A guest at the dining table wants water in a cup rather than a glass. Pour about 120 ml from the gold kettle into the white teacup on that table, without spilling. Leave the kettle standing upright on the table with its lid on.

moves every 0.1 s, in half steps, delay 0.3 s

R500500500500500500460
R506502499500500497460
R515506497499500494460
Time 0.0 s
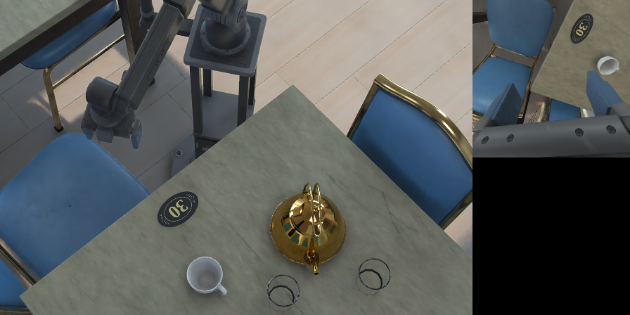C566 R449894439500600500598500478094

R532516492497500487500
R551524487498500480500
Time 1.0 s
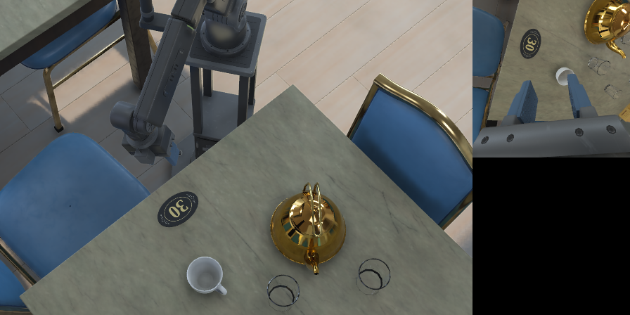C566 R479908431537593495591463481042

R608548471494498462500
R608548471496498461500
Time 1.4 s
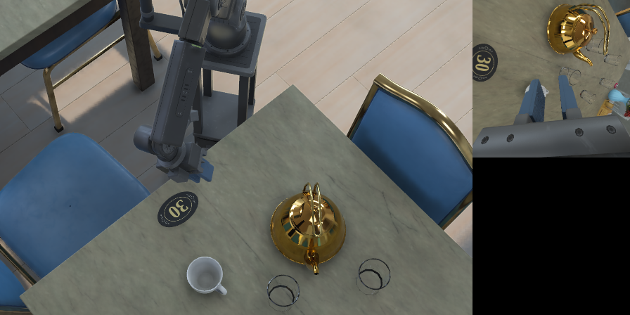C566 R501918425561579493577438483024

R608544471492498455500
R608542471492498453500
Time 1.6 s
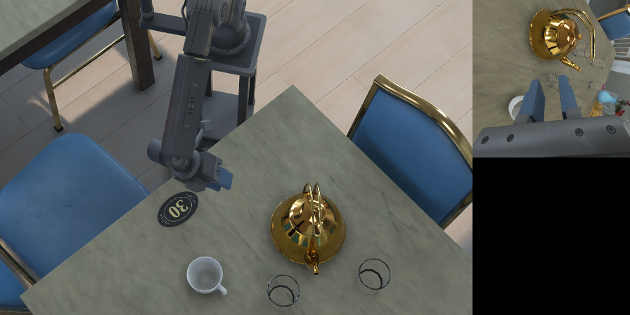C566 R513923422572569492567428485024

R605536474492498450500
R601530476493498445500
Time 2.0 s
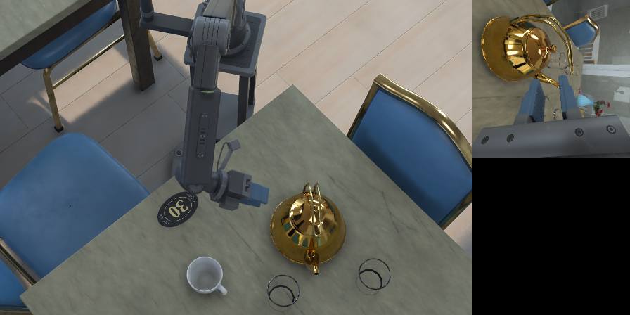C566 R535932417590542490540409489024

R540504491494500467500
R524500496498500478500
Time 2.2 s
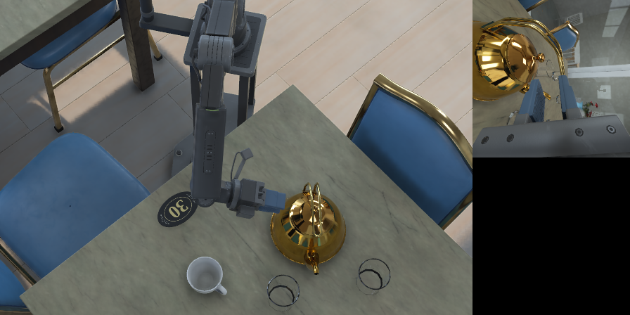C566 R546935414597523490522403491024

R510498498499498489500
hold
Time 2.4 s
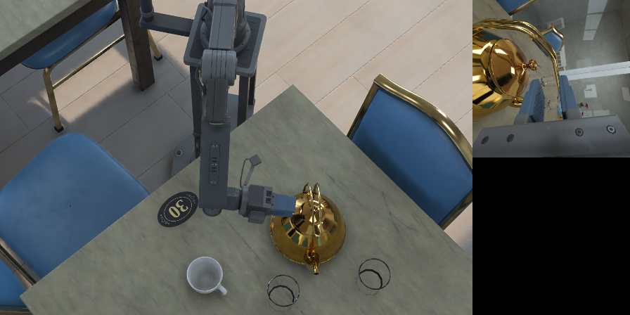C566 R552936413599508489508400494024

hold
R500500500
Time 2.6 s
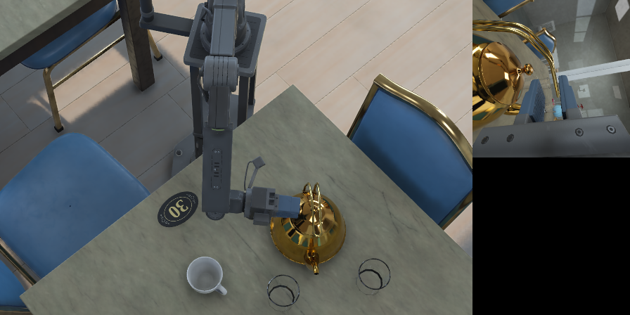C566 R554936413599501490501400494024

R506500499
R511498499
R521496496
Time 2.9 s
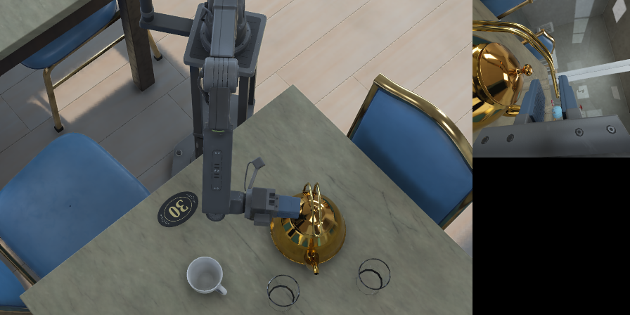C566 R554936413600501490500400495024

R529496495
R539498496
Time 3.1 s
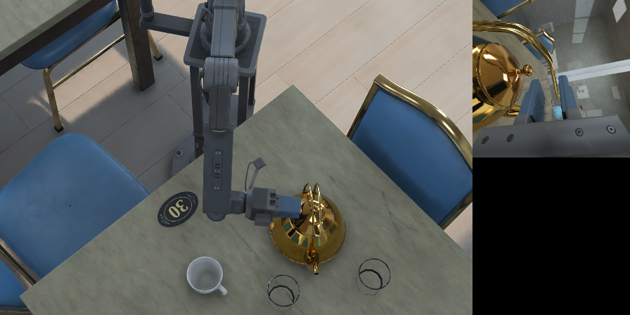C566 R555936413600501490500400495024

R544498497
R542500495
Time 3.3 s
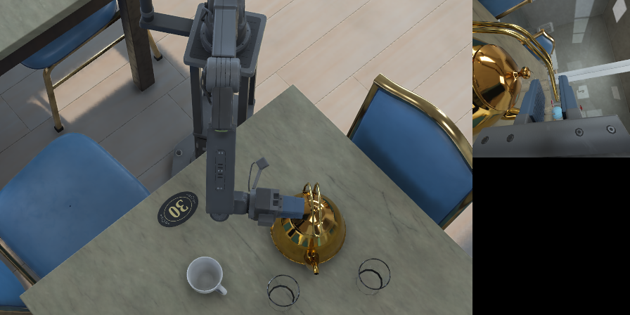C566 R557935412600501490500400495024

R537500496
R525500497
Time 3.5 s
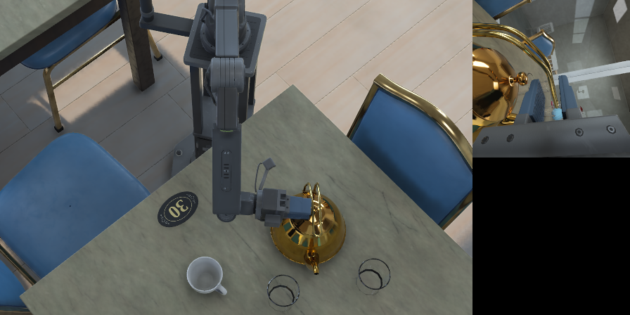C566 R561935412600501490500400495024

R514500498
R506502499
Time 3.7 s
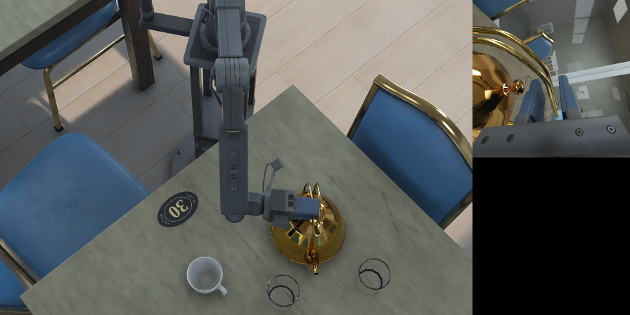C566 R566935411600501490500400495024

R503500500
hold
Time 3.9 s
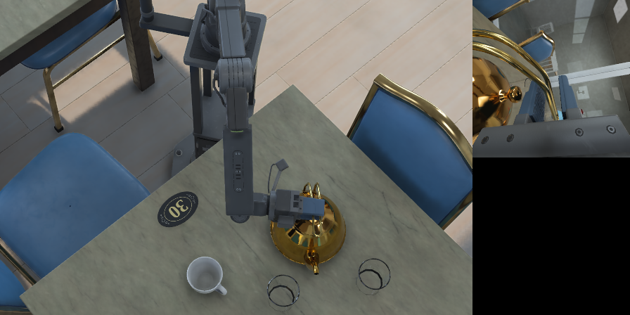C566 R568935411600501490500400495024

R500500500500500500476
hold
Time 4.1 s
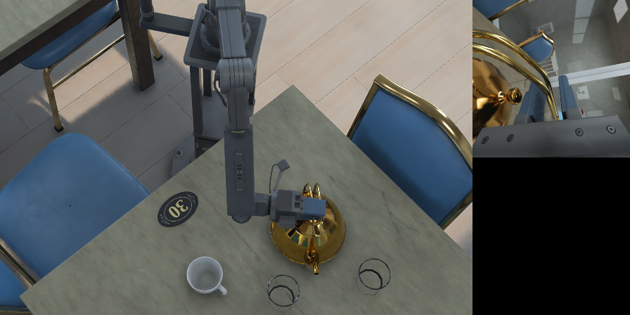C566 R569935411600501490500400495024

hold
R500500500
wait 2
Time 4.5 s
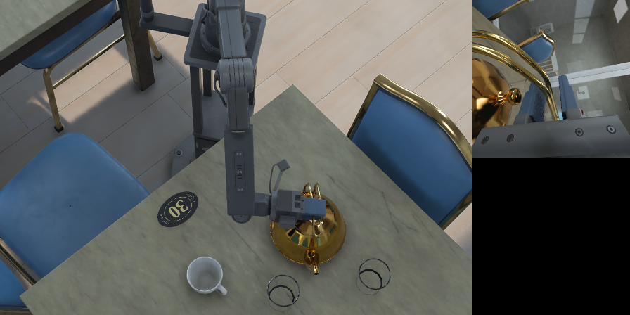C566 R569935411600501490500400495024

hold
hold
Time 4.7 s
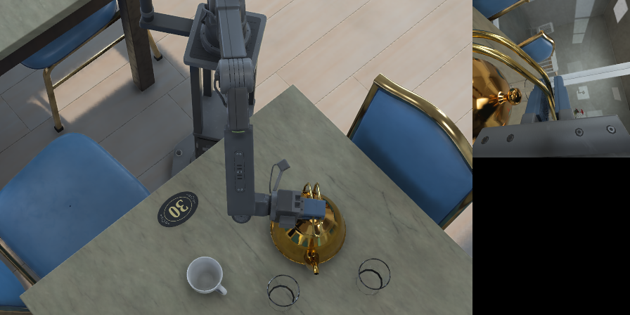C566 R569935411600501490500400495008

hold
hold
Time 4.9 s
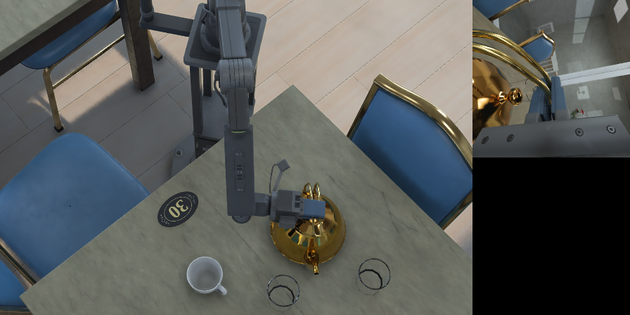C566 R568935411600501490500400495006

hold
hold
R500496500
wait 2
R500488500
R498480499
R496466499
R487458500501502498500
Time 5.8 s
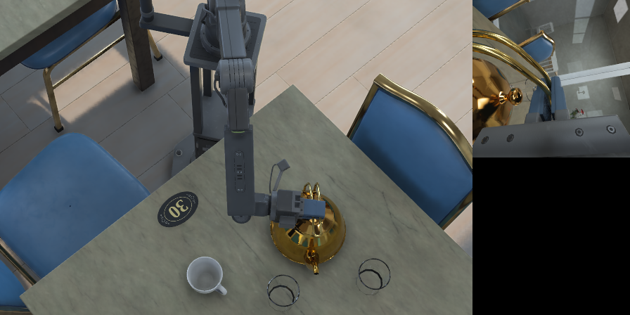C566 R568935411600501490500400495006

R468448502501506498500
R448448501498512499500
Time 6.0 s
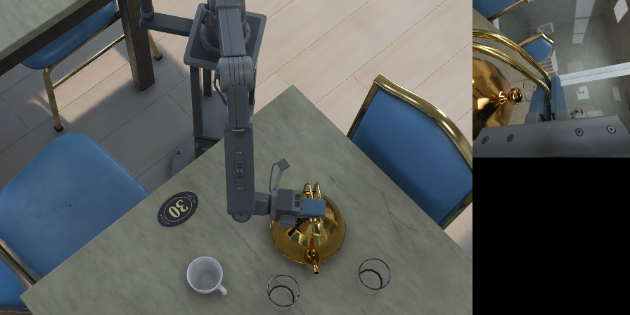C566 R568933411600501490501400495006

R428458501498522499500
R416472502500528500500
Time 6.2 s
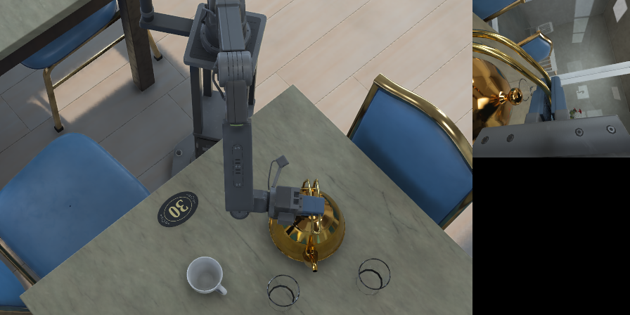C566 R567929411599501489500400494006

R407482504501530498500
R405486503503530497500
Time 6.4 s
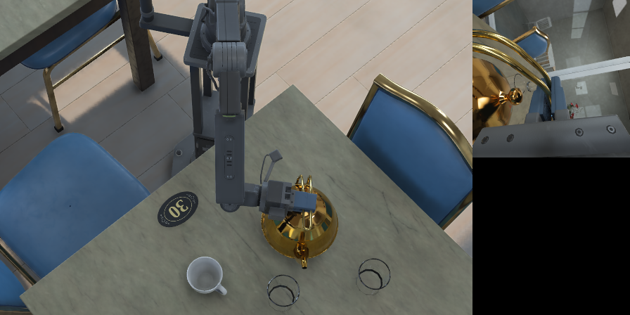C566 R560924411599501484500400495006

R406490502508530496500
R409492501514528496500
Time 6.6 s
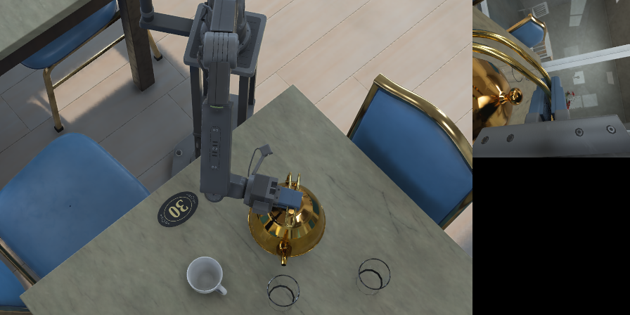C566 R551922412596501473500400495006

R417496498515526494500
R430496495515522491500
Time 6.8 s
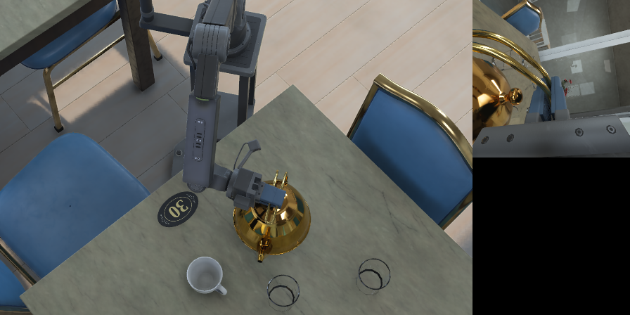C566 R541921412593501462498400494006

R445496489512518492500
R456498488511514493500
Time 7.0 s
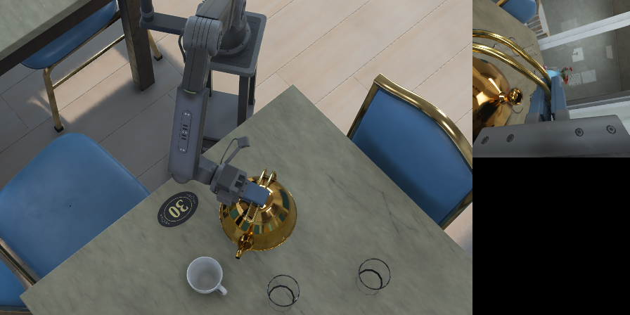C566 R531920412588502453496401489006

R470498486507510495500
R483498489505504497500
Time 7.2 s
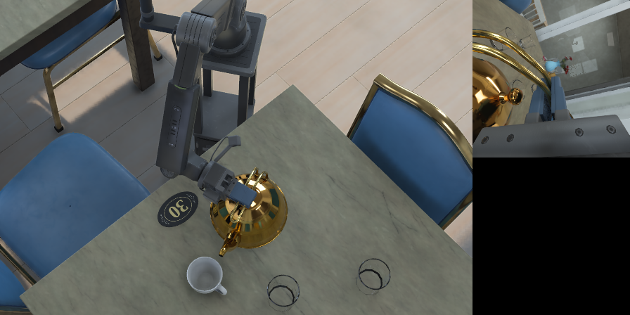C566 R524920411584502447492402484006

hold
hold
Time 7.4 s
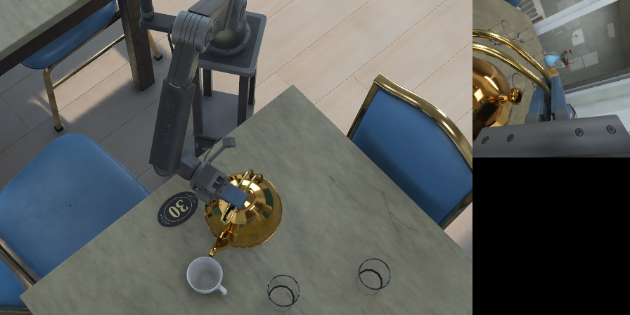C566 R520920410582502443490402482006

hold
hold
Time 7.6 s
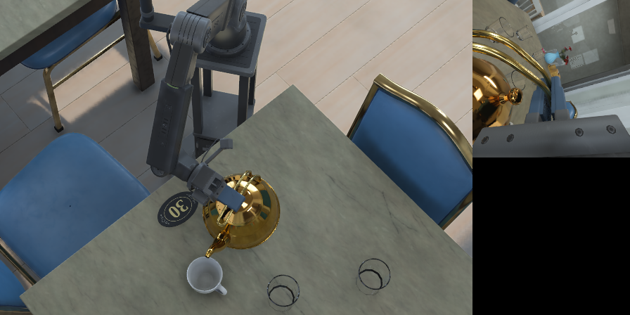C566 R518920409581502442489402481006

hold
R500498500503500497500
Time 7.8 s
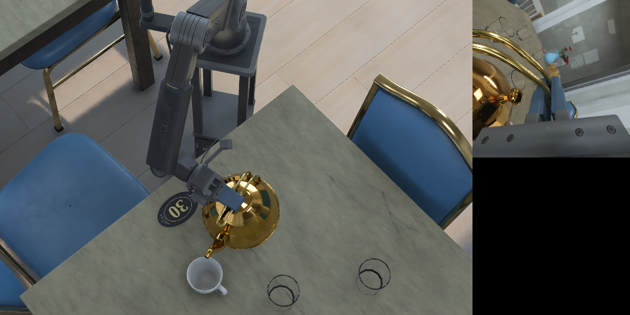C566 R518920409581502442489402481006

hold
hold
